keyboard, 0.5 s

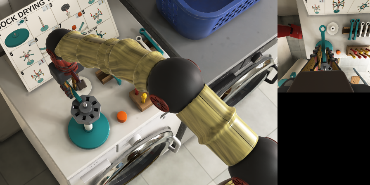R -149 1271 581, 1 100 0, 79 0 62, 17. Base. Camera 1496, 5 91 41, 100 -5 0

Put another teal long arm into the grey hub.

> r15 w1 z5
